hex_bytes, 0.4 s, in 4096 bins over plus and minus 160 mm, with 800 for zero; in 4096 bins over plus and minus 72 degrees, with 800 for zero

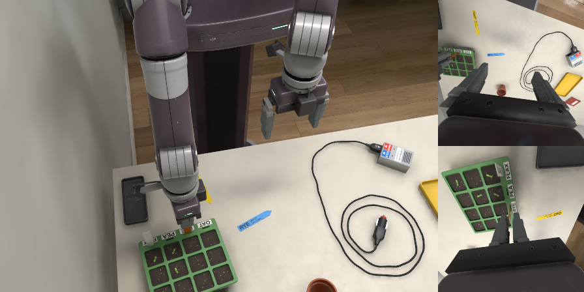R -76 763 385, -1 100 0, -33 0 94, 14. L 143 605 514, 0 100 0, 96 0 28, 94. Camera 889, 0 80 61, 100 0 0

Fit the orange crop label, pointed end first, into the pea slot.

7FE7FF882800800800DAB800800800800800800000
